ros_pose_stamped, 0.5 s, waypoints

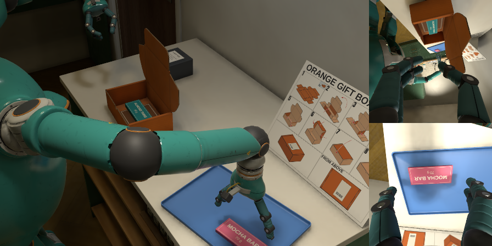R 369 -560 91, -1 1 -100, -8 100 1, 126, tips 0 -78 143, 12 77 145, -12 77 145. L 495 263 251, -20 -83 -51, 91 -35 21, 30, tips 0 24 146, 12 -23 147, -12 -23 147. Base. Camera -221 -1065 947, 50 63 -60, 77 -63 -1
right_pose: {position: {x: 0.3692, y: -0.5598, z: 0.0914}, orientation: {x: 0.040, y: -0.999, z: -0.003, w: 0.003}}
right_gripper: {position: 0.1261}
right_thumb: {thumb_x: 0.0000, thumb_y: -0.0785, thumb_z: 0.1435}
right_index: {index_x: 0.0115, index_y: 0.0774, index_z: 0.1446}
right_middle: {middle_x: -0.0115, middle_y: 0.0773, middle_z: 0.1448}
left_pose: {position: {x: 0.4953, y: 0.2633, z: 0.2507}, orientation: {x: 0.746, y: 0.447, z: -0.347, w: 0.352}}
left_gripper: {position: 0.0296}
left_thumb: {thumb_x: 0.0000, thumb_y: 0.0240, thumb_z: 0.1460}
left_index: {index_x: 0.0115, index_y: -0.0228, index_z: 0.1468}
left_middle: {middle_x: -0.0115, middle_y: -0.0228, middle_z: 0.1465}
base: {forward: 0.0000, left: 0.0000, turn_left: 0.000}

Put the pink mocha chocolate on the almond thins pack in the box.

right_pose: {position: {x: 0.3623, y: -0.5589, z: 0.0154}, orientation: {x: 0.040, y: -0.999, z: -0.002, w: 0.003}}
right_thumb: {thumb_x: 0.0000, thumb_y: -0.0790, thumb_z: 0.1436}
right_index: {index_x: 0.0115, index_y: 0.0778, index_z: 0.1445}
right_middle: {middle_x: -0.0115, middle_y: 0.0783, middle_z: 0.1448}
left_pose: {position: {x: 0.4957, y: 0.2631, z: 0.2507}, orientation: {x: 0.746, y: 0.447, z: -0.347, w: 0.352}}
left_gripper: {position: 0.0300}
left_thumb: {thumb_x: 0.0000, thumb_y: 0.0246, thumb_z: 0.1465}
left_index: {index_x: 0.0115, index_y: -0.0231, index_z: 0.1469}
left_middle: {middle_x: -0.0115, middle_y: -0.0230, middle_z: 0.1469}
